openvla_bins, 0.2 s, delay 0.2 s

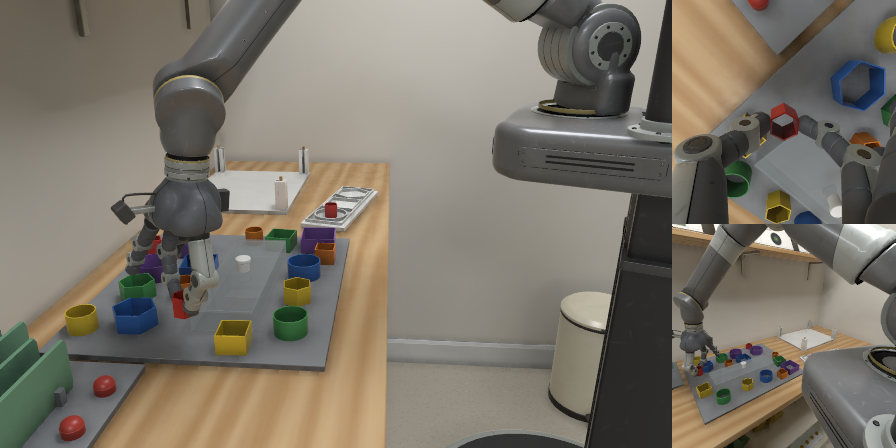R -222 101 822, -11 94 32, -65 -31 69, 26, tips 0 -26 176, 30 113 167, 0 24 178, -30 113 167. Camera 472, -1 -94 -35

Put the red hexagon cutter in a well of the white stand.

141 113 159 128 121 127 19 128 128 128 128 128 128 128 128 128 128 128 128
